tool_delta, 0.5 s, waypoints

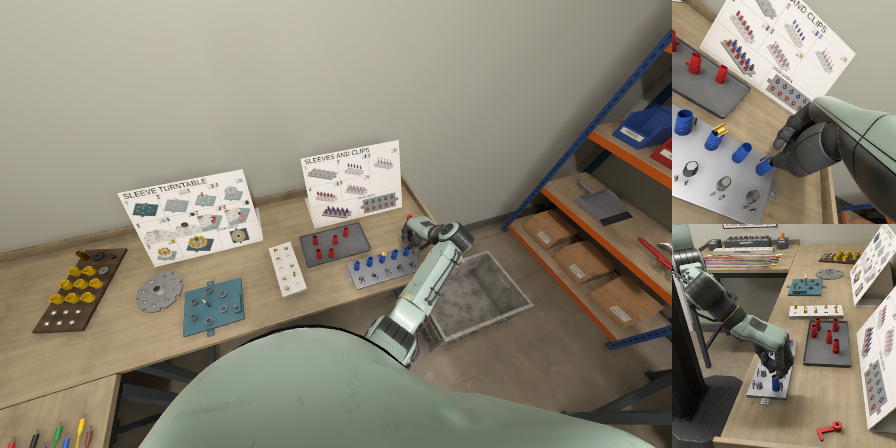R 278 794 532, -2 100 8, -24 -8 97, 5, tips 20 46 149, 31 70 150, 8 69 151, -13 50 75. Base. Head -17 52. Camera 884, 0 79 62, 100 0 0

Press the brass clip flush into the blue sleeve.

R499508509493500500501t500500500i500501500m500501500r500500500 B500500500
